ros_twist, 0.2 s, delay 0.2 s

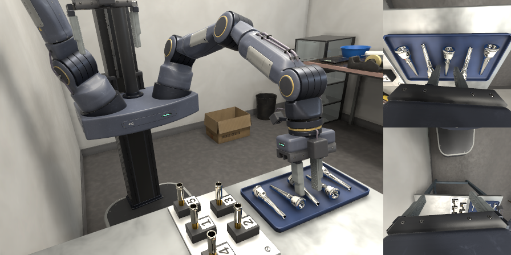R 420 -147 341, 0 0 -100, 0 100 0, 110. L 736 145 30, 23 -5 -97, 22 98 0, 32. Camera 1017 -273 387, -81 42 -41, 49 87 -7

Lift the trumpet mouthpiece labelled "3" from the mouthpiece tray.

right_twist: {linear: {x: 0.000, y: 0.000, z: 0.000}, angular: {x: 0.00, y: 0.00, z: 0.00}}
right_gripper: {position: 0.110}
left_twist: {linear: {x: 0.004, y: 0.000, z: -0.011}, angular: {x: 0.00, y: 0.00, z: 0.00}}
left_gripper: {position: 0.033}
